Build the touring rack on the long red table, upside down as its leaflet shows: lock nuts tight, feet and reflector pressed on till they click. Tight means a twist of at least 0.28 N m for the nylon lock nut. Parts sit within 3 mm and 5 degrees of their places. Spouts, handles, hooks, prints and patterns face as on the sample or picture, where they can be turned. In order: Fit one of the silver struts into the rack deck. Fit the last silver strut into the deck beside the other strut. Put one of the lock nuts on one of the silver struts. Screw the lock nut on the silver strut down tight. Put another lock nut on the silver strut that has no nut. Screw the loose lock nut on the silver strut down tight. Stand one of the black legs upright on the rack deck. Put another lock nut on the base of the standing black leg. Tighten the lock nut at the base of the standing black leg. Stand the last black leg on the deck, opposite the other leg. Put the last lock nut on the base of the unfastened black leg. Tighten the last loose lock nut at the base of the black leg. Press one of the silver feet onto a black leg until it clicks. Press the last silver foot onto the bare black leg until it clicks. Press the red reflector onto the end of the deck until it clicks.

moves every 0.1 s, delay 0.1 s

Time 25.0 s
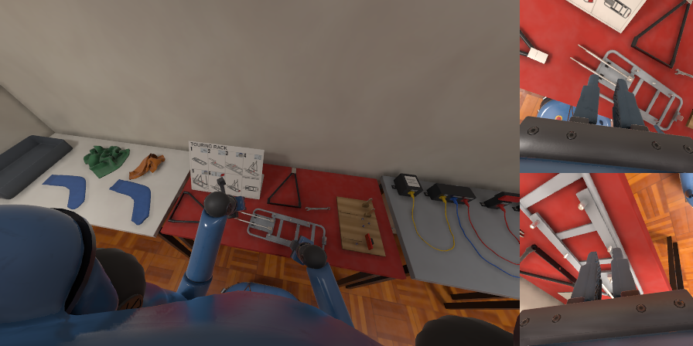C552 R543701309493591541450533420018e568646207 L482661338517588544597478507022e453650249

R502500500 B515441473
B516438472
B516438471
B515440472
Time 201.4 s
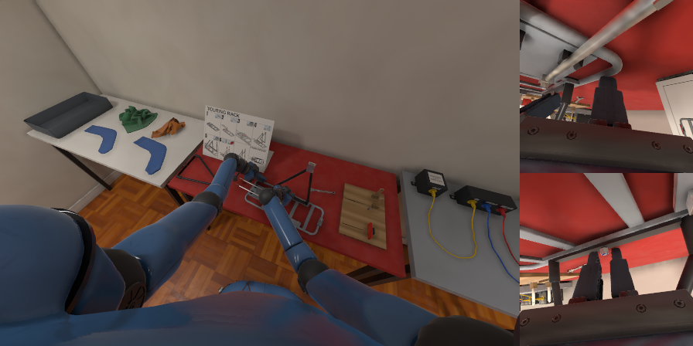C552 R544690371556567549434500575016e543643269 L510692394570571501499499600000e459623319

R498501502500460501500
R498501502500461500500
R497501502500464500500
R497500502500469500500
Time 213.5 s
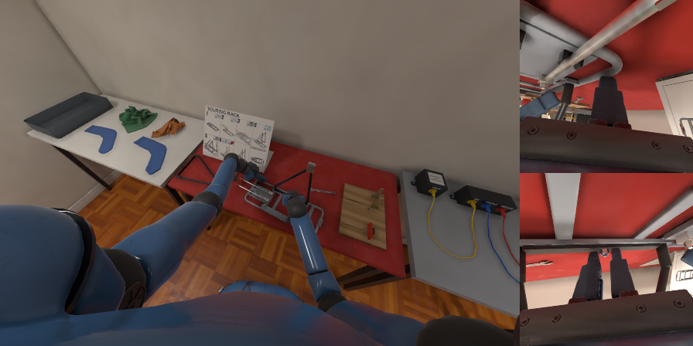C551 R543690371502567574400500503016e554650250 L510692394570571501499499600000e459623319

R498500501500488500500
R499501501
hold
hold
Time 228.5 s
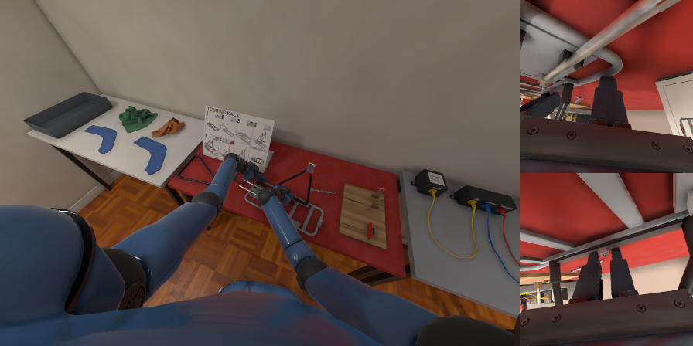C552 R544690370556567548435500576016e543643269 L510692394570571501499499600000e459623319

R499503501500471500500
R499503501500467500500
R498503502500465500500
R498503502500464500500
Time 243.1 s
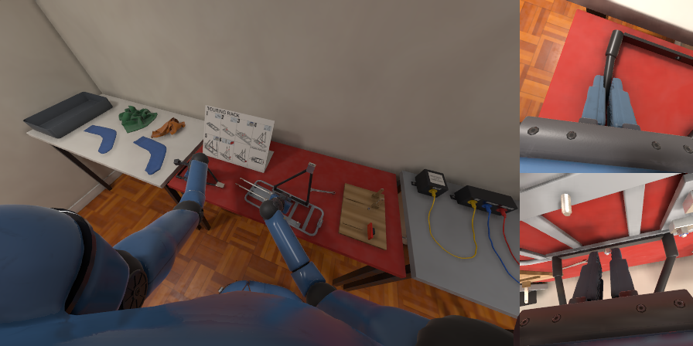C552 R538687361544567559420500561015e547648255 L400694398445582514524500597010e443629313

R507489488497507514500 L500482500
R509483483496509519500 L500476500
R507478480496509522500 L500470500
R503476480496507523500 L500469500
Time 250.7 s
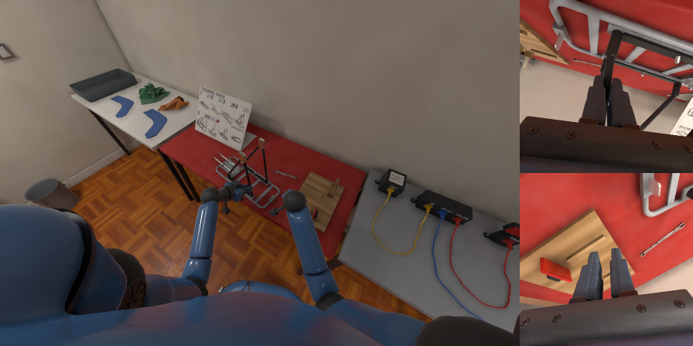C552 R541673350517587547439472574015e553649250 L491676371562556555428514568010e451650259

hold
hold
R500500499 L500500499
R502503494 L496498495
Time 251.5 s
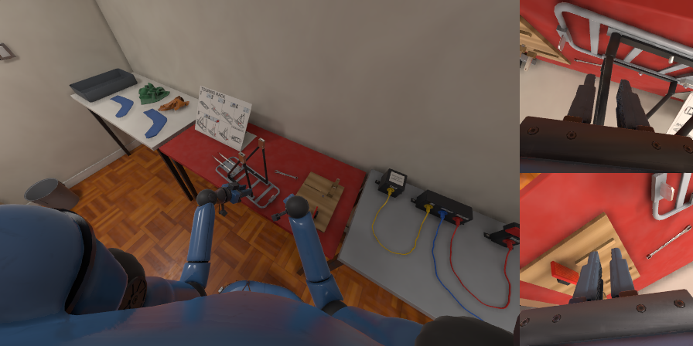C552 R543677343515587546439471574015e555650243 L487674367562556555428514568030e451650255

R513520447498500506500 L511469488500504501500
R511516449498500506500 L533475488499507502500
R509512454499501506500 L551487485499510503500
R506507466499501504500 L559496484500511504500
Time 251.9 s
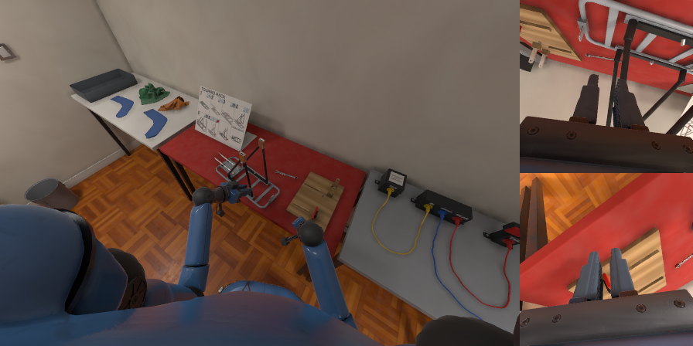C552 R548686322507589545441468574015e561649219 L492664361564558551431513572022e451651254

R503504479499500502500 L560500485500511504500
R501502490 L559506492500511503500
L559511501501511502500
L558514509501511502500
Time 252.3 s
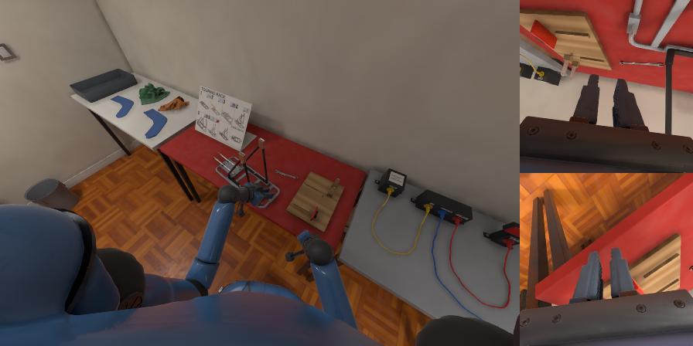C552 R550688311504590544443466575015e563646208 L521664355568562539445509583022e454650263

L557515514501510503500
L557515517502509503500
L556515518502509502500
L556514517502509502500
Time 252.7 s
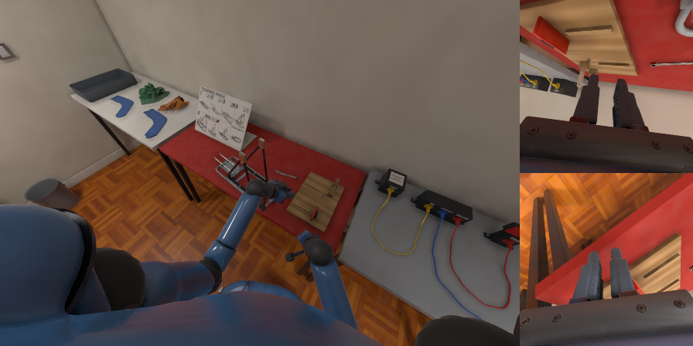C552 R549688311504590544443466575015e563646208 L546671361571564530457505590022e466646278

L557513515501508503500
L557513513501507503500
L556514511502507502500
L550517508502505501500
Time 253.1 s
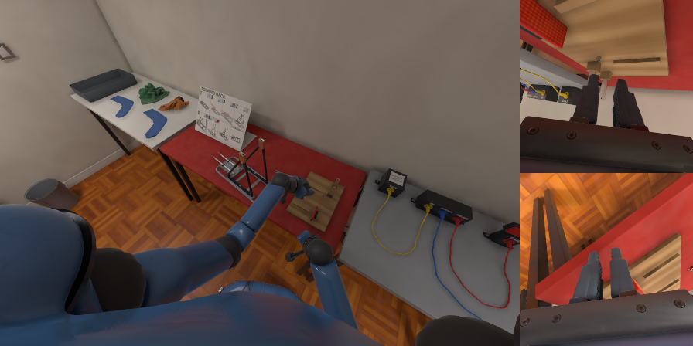C552 R549688311504590544443466575015e563646208 L571677366571566522469502595022e482636292

L542518506501503501500
L527515504
L513511503
L504506502
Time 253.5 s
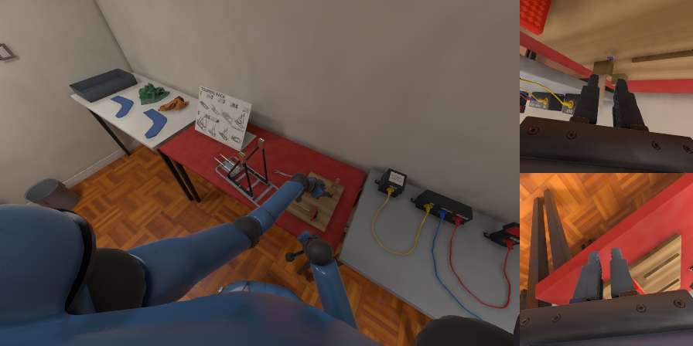C552 R549688311504590544443466575015e562646208 L586683368571567520473500596022e491628299

hold
hold
hold
L500504500
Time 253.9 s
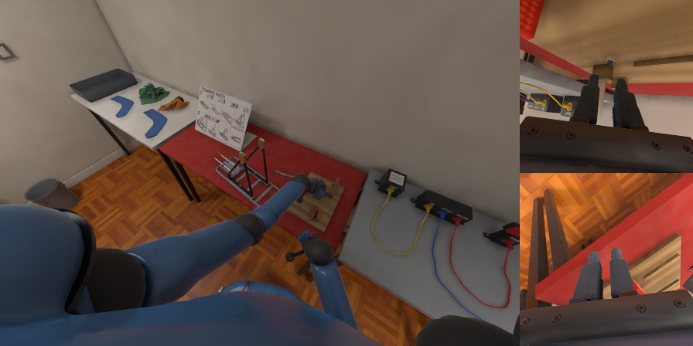C552 R550688311504590544443466575015e563646208 L588685369572567520473500596022e493626300

L500508500
L500511500
L499512500
L499511499501501501500
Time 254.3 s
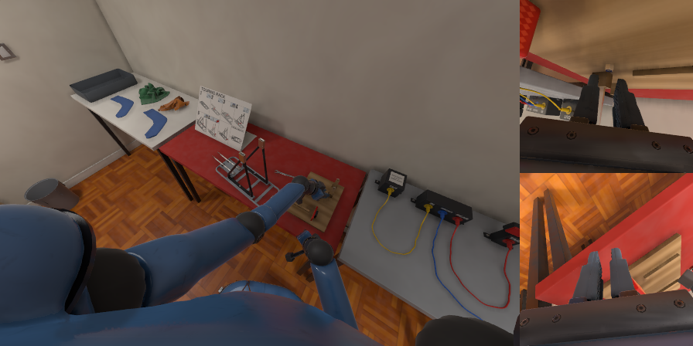C552 R549688311504590544443466575015e563646208 L588688369571567520473500596022e494625301

L500507500501500501478
L500503500500500500500
hold
hold
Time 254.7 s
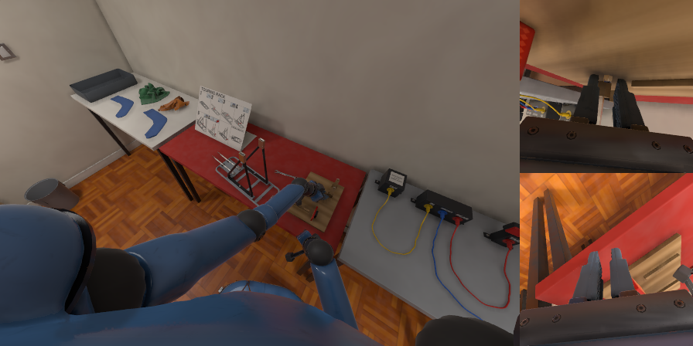C552 R549688311504590544443466575015e562646208 L587691369571567520473499596020e495623302

hold
hold
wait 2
L500494500
L499488500
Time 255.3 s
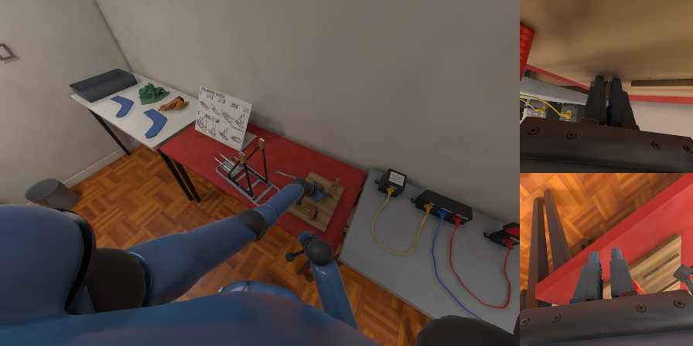C552 R549688311504590544443466575015e562646208 L587690369571567520473500596009e494624301

L491486496
L481487491
L469491484500499499500
L459495478500498499500
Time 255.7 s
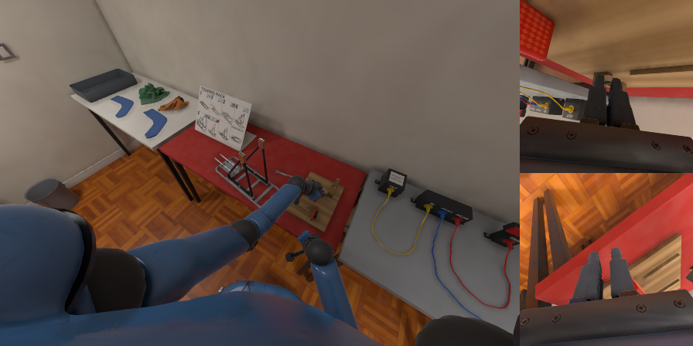C552 R549688311504590544443466575015e562646208 L579685365571567521472499596009e485634293

L453496472500498499500
L451493469500498500500
L450491468500496500500
R500499500500500500485 L449490469500495501500
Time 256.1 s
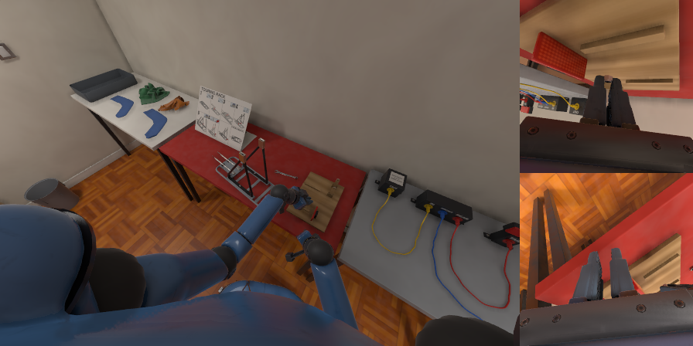C552 R550688311504590544443466575015e563646208 L561682354571567523469499595009e472644280

R497498505500497500500 L447490473499492501500
R493496512500492500500 L444491476499489502500
R486490524500484498500 L442493481499485502500
R478484537501475497500 L441494485498482502500
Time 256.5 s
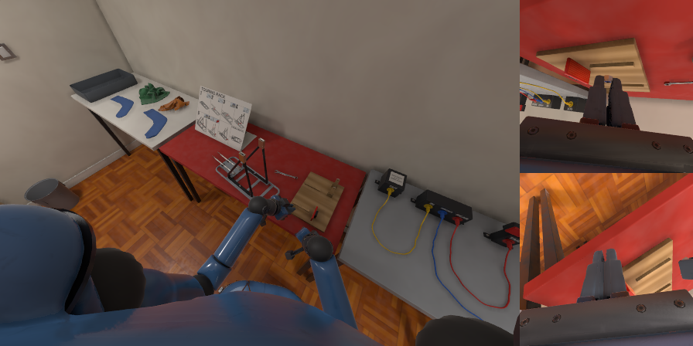C552 R546686317499590544433467567000e561648214 L534678342564569535453499588009e452650257

R473482546503468497500 L439496490498479502500
R472482549504465496500 L437498494498476502500
R472485550506464495500 L436500498499473501500
R472488549508464495500 L435502502500470501500
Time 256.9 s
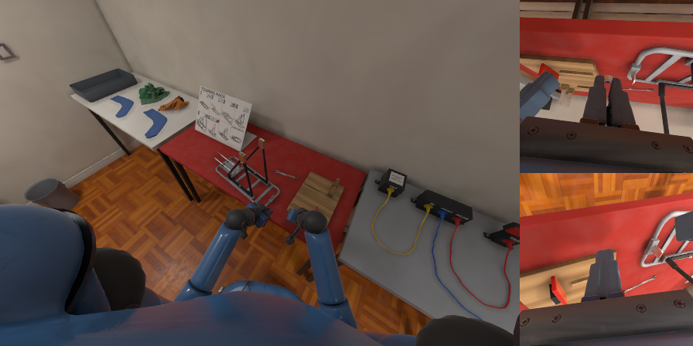C552 R534678338482588544408469523000e557651236 L506676339547571552425500567009e443649238

R472492548510464495500 L438505513501470501500
R472497548512464496500 L443508526502470500500
R472503550514465496500 L455513541503475500500
R472508551516467496500 L469516552503481500500
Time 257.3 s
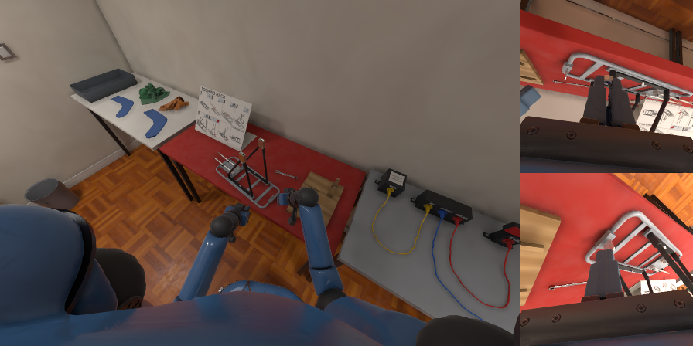C552 R523677357466583544407476474000e555649252 L485679347524570567406500534009e442647233

R474515548518470496500 L481515559502486500500
R477520544518473496500 L489513561502490500500
R484518533515481496500 L494509558502494500500
R491512521510489497500 L496505553501496500500
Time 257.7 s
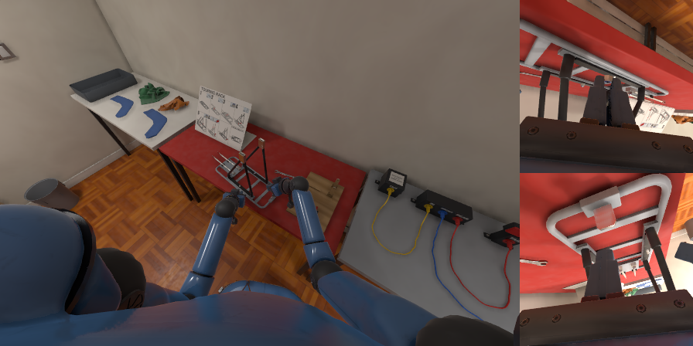C552 R513683377451574546426493433000e552644269 L477685371511568573401499516009e449650249

R496507509506494498500 L497502541
L498500526500498500500
L500499513
R500500499 L501499505
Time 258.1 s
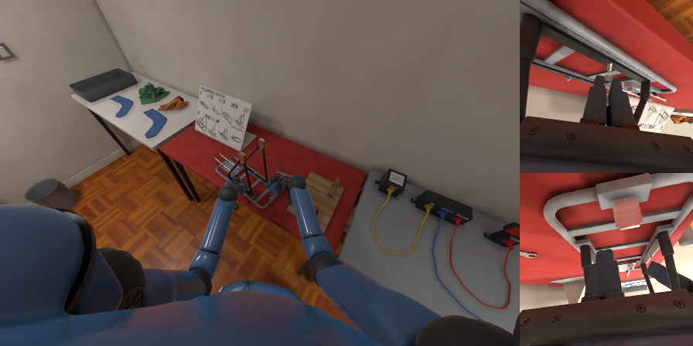C552 R511686381449572547432500427000e552642274 L476686386508568573401499512009e453650265

L500500501
hold
hold
R500503499 L500502500501500499500
R500507499 L500506500
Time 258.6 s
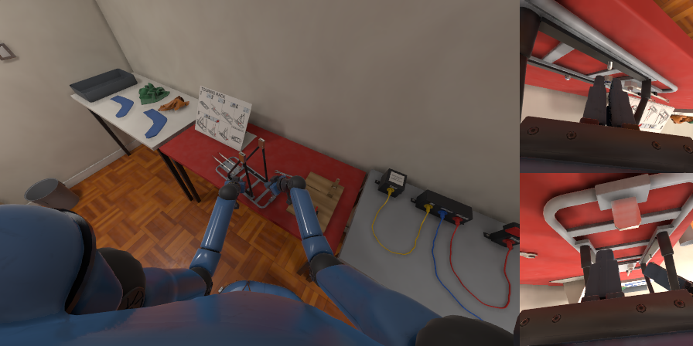C552 R511686381450572547432500427000e552642274 L476686387509567573401499512009e454650266

R500511499500500501500 L499509499
R500514500 L500509500
R500514500 L500506500
R500509500
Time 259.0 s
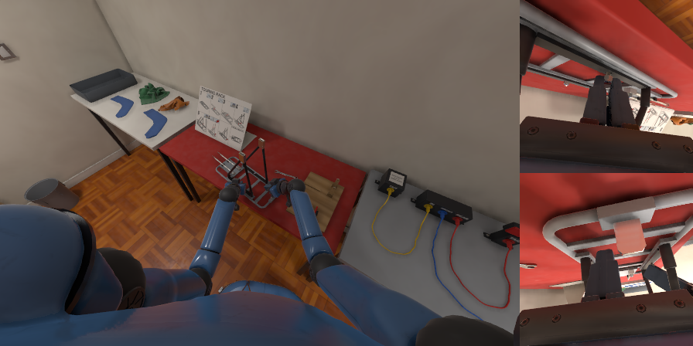C552 R511691381449572547432500427000e552642274 L476689387509567574401500512009e453650266

R500507500
R500506500
R500507500
hold
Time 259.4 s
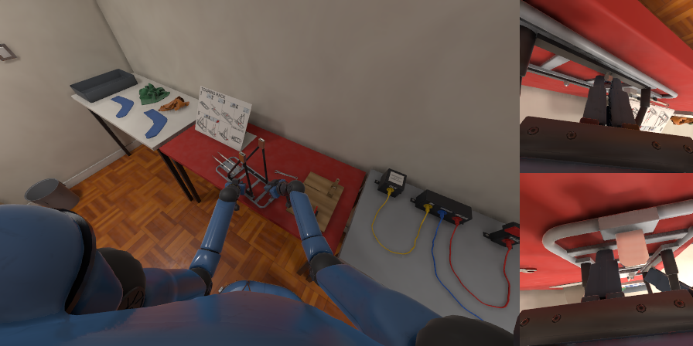C551 R511693381449571548432500427000e552642275 L476689388509567574401500512009e453650267

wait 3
L501502500499513500500
L502502500499526500500
L502502499499532500500
L502502499500534500500
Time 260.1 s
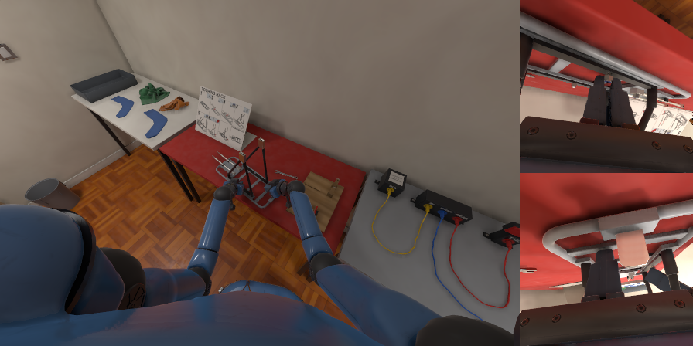C551 R511693381449571548432500427000e552642275 L476689388523567571405500531009e452650267

L502503499500536500500
L502503498500540501500
L502502498500538501500
L501502498500530501500
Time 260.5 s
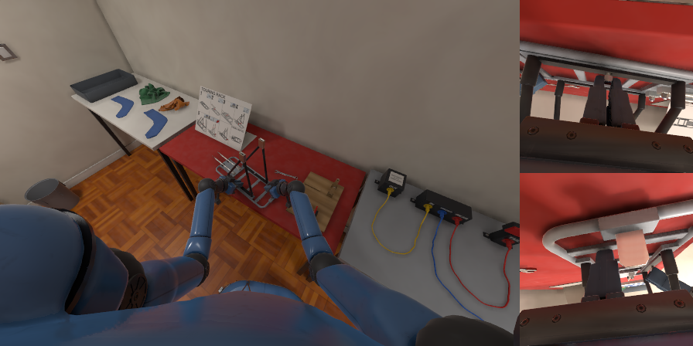C551 R511693381448571548432500427000e552642275 L477689387557566549435501576009e449647279

L501501499500519501500
L500501500500509500500
L500501500
hold
